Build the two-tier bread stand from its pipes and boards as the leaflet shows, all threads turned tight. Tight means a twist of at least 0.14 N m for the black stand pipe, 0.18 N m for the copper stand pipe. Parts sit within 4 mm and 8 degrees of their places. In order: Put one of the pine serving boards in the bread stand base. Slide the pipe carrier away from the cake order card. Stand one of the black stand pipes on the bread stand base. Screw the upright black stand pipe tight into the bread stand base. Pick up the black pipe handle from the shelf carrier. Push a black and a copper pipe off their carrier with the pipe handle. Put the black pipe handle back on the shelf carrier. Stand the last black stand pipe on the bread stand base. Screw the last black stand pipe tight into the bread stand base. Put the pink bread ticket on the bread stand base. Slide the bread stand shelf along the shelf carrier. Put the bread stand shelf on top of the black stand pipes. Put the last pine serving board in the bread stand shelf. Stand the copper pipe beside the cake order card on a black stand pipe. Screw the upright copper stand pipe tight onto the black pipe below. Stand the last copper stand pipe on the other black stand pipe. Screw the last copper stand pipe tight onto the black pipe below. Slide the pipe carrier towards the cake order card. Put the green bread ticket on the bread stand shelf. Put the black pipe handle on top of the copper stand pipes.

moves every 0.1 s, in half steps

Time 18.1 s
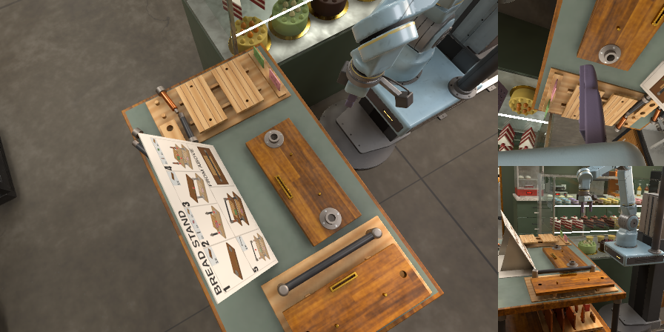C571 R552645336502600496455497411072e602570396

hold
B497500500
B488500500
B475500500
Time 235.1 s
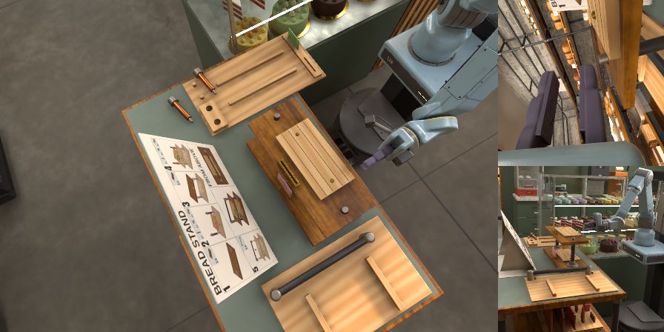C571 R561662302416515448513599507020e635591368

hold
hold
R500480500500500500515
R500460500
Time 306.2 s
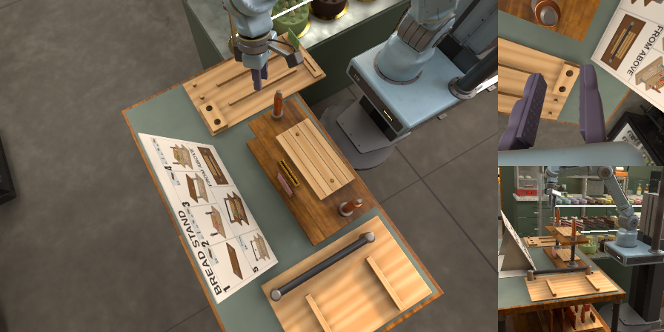C571 R499639344506594467464471411032e575584380

R555496471546450519500
R552504474541458512500
R540516482529470507500
R521526488517484503500
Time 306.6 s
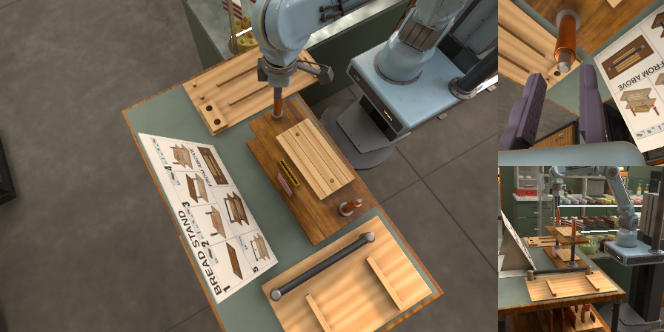C571 R510641338500600498498498400032e584583373

R509534496507492501500
R504538498502498499500
R500538500
R500538500
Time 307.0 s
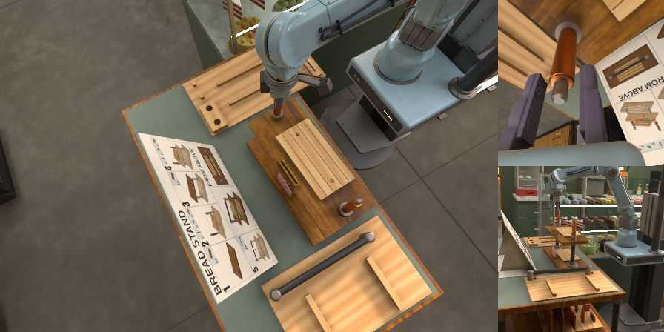C571 R511649338500600500500500400032e584583371

R500536500e501508487
R500532500
R500524500
R500514500
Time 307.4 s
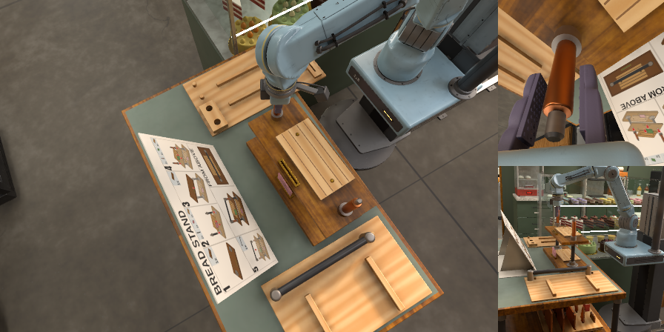C571 R511655338500600500500500400032e584585368

hold
hold
hold
hold
Re495496509
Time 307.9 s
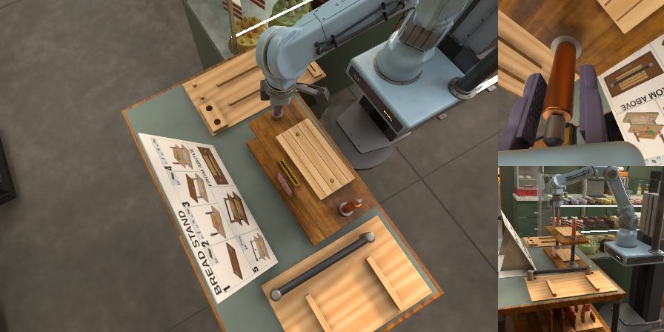C571 R511655338500600500500500400032e584585368

Re492494517
Re491494519
hold
hold
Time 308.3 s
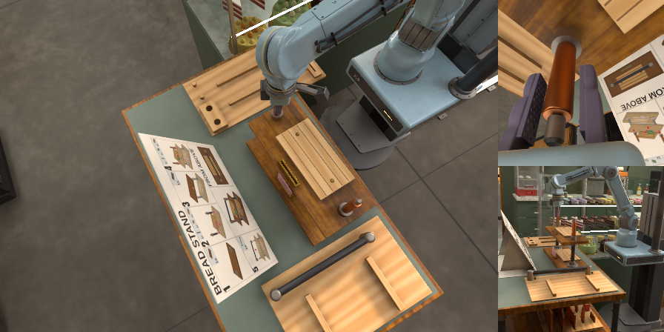C571 R511655338500600499500499400032e582584371

hold
R501500506500500500497
R500500511500500500468
R500500509
hold
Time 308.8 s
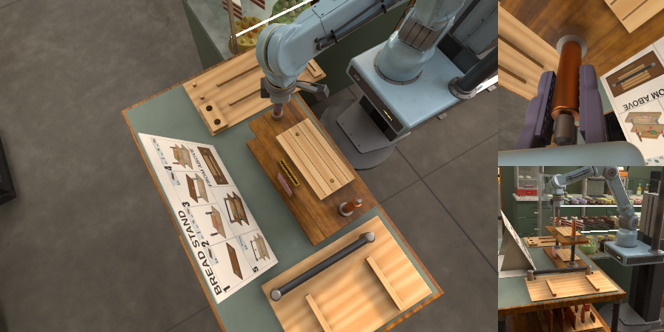C571 R511655339500600499500499400020e582583372

hold
R498500501500508500500
R496500502500544500500
R492500501500582500500
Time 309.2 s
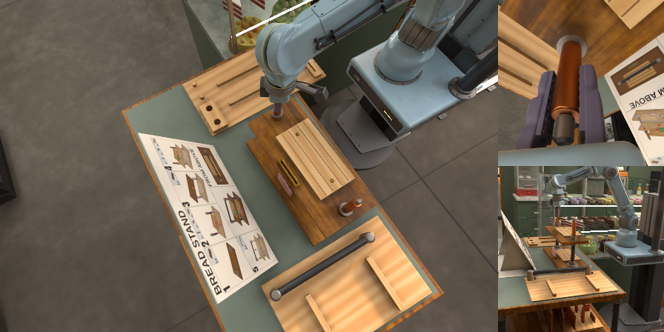C571 R510655340500600499486499401020e583584371

R493500503500600500500
R492500506500604500500
R494500507500604500500
R495500509500606500500
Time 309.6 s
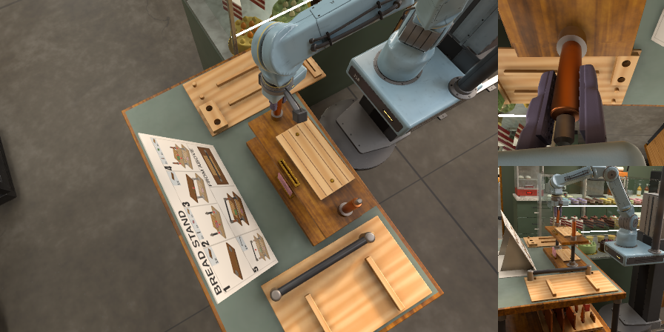C571 R509656340500600499421499439020e583586367

R495500509500602500500
R498500510500602500500
R500500511500606500500
R502500510500604500500
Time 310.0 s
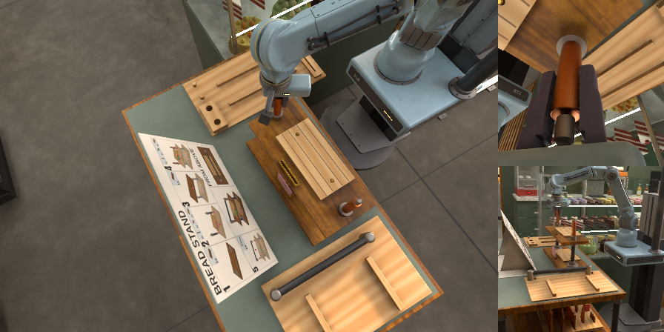C571 R508656342500600499401500513020e585587364

R504500509500602500500
R506500508500604500500
R508500507500604500500
R507500506500602500500
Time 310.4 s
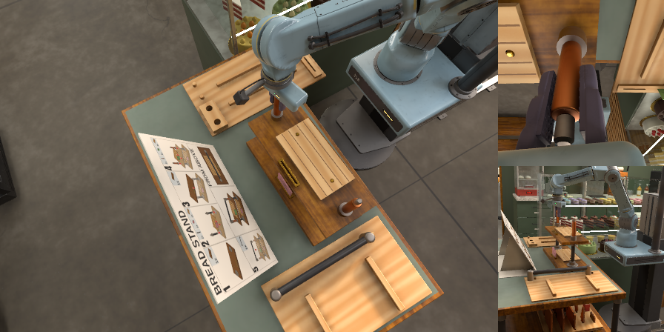C571 R509656344500600499439501579020e587588360

R509500505500602500500
R510500502500598500500
R507500501500560500500
R503500501500520500500
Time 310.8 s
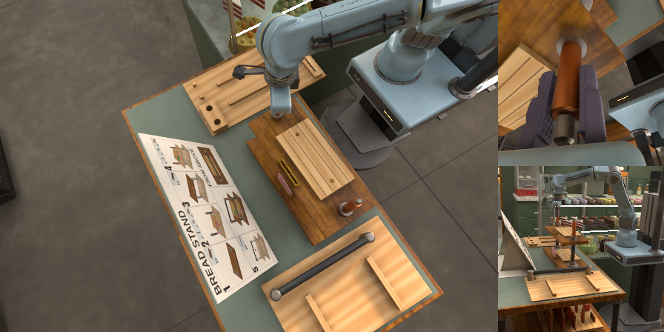C571 R510656345500600499499501600020e590590357

hold
hold
R504500500500542500500e508512479
R508500499502584499500
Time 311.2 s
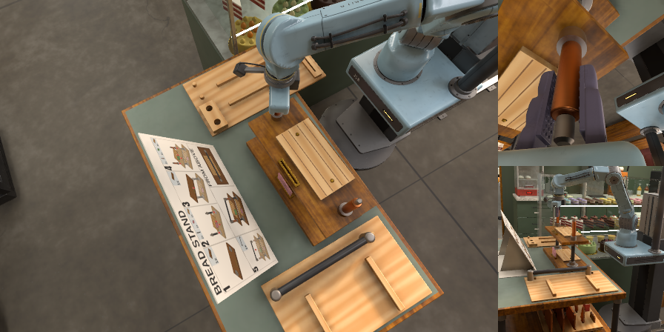C571 R511656345500600499513501599020e590591355

R509500496502600499500
R509500496500600500500
R508500494500602500500
R506500493500600500500
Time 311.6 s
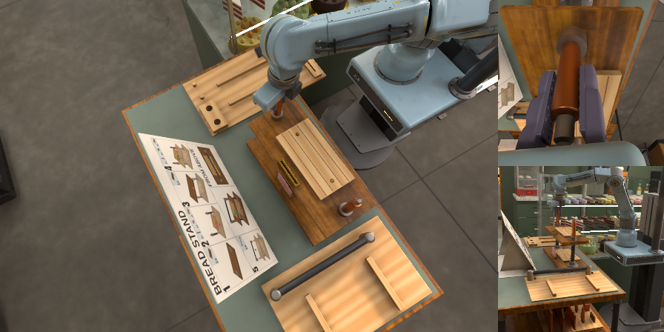C571 R512656344500600499578501563020e593593350

R505500491500600500500
R503500492500596500500
R500500491500596500500
R499500492500596500500e499520478
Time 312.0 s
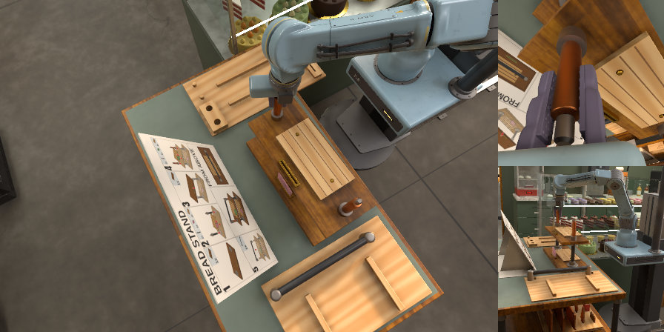C571 R513656342500600499600500494020e594596346

R499500492500592500500e501538462
R499500494500564500500e500536465
R499500498502526499500
R500500500
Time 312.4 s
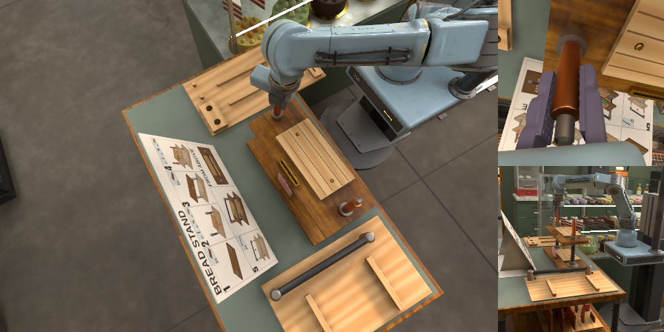C571 R513656341500600499587499450020e594602341

hold
R500500500500500500510
R500500500500500500509
R500500500502498499500
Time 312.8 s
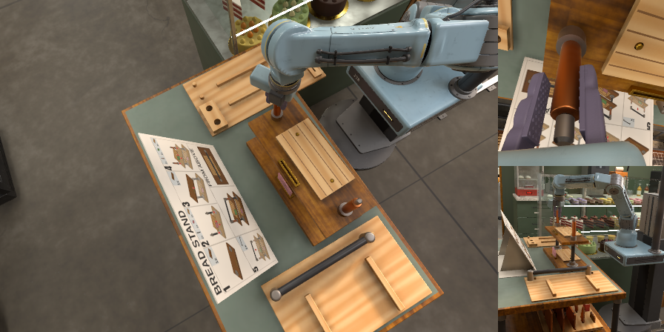C571 R513656341500600499587499450029e594602341

R503500503502468499500e502488510
R507500506500430500500
R509500509500410500500
R504500509500408500500
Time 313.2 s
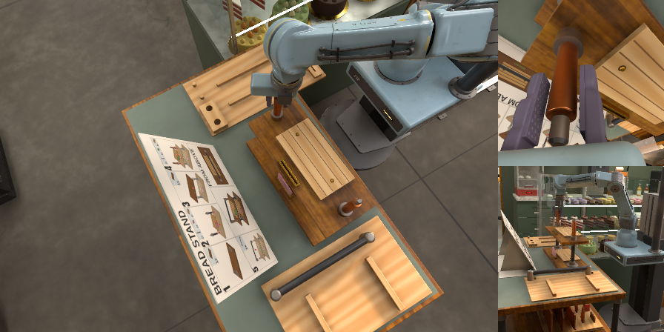C571 R514656342500600499600500500029e595599343

R500500511500404500500
R497500512500404500500
R494500511500400500500
R492500510500400500500e491490515
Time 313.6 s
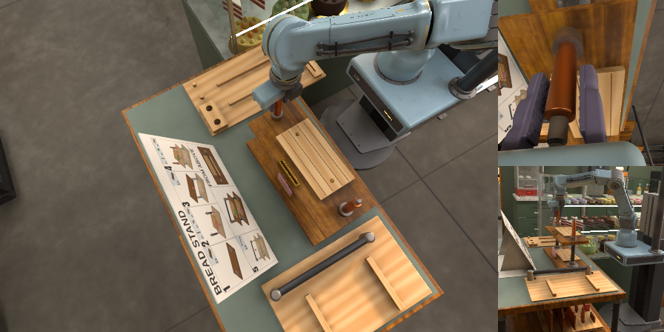C571 R513656345500600499575500566029e594596347

R491498509500400500500e491492513
R490500507500400500500e490492516
R489500505500400500500e486490517
R487500501500398500500e486490517
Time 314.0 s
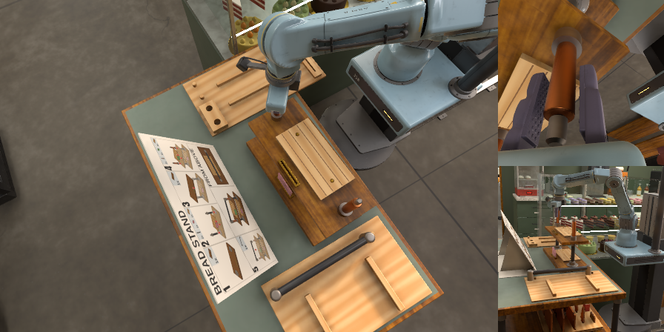C571 R511656346500600500508500600029e592594350

R487500499500396500500
R488500497499396498500
R489500494499394498500
R490500492500392500500
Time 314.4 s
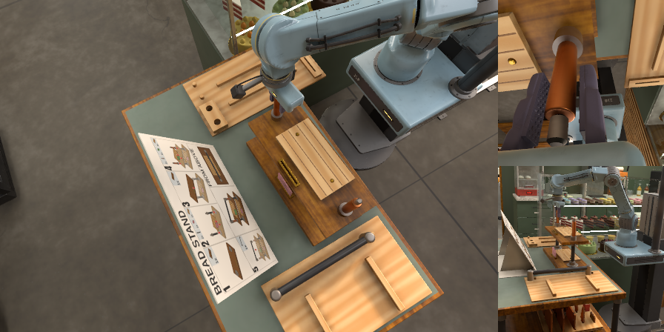C571 R508656345500600499435501576029e588592354

R491500491500392500500
R493500490500392500500
R495500489500390500500e491496513
R498500486500392500500e493496510
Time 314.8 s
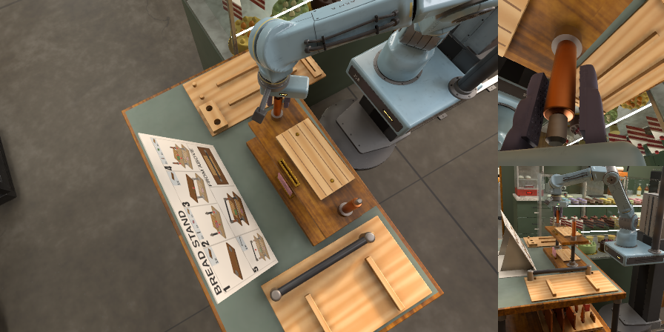C571 R507656342500600499400500504029e586590358

R502500486499392498500
R504500489499392498500
R506500489500390500500
R509500487500392500500
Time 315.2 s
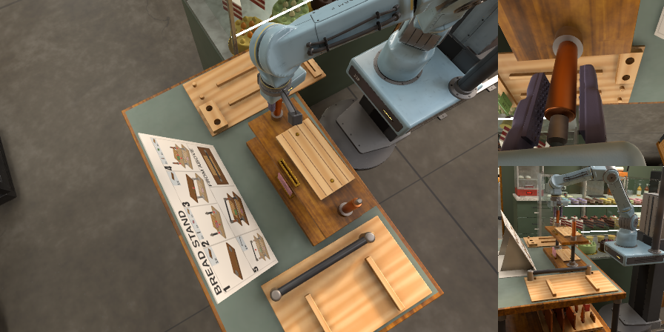C571 R508656340500600499429499429029e584588362

R511500491500394500500
R511500495500394500500
R513500499500392500500
R512500503500394500500
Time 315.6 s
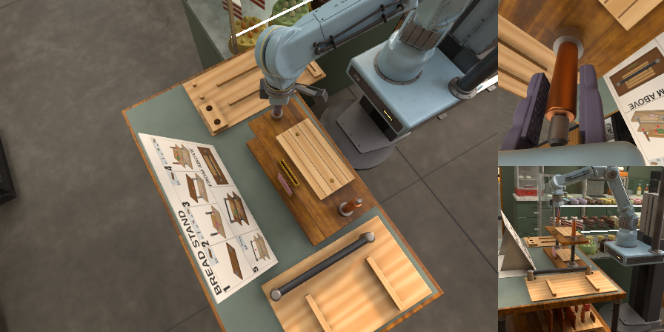C571 R510656339500600499493499400029e584585367

R510500507500412500500e503490516
R504500505500450500500
R501500502500482500471
hold
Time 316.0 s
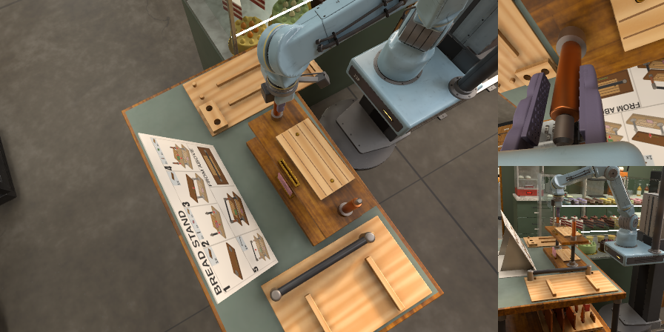C571 R512656340500600499535499406026e584584369

hold
hold
hold
hold
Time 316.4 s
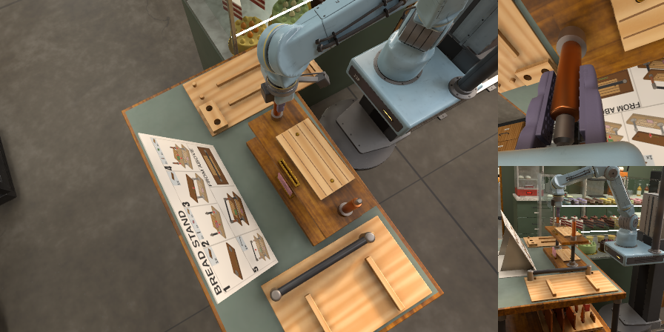C571 R512656340500600499534499406020e584584369

R500500500500514500500
R496500500500554500500
R493500499500590500500
R492500501500604500500
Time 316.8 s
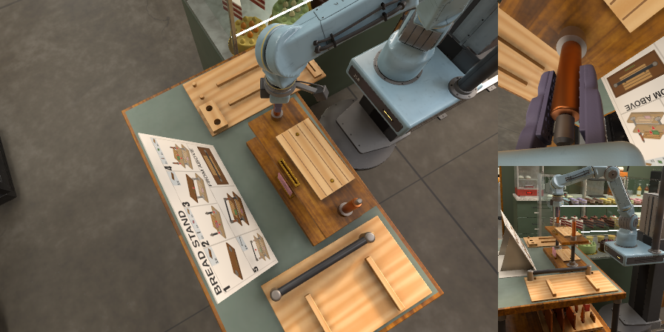C571 R510656340500600499488499401020e585585367

R493500503500606500500
R491500504502606499500
R494500505502608499500
R495500509501608502500
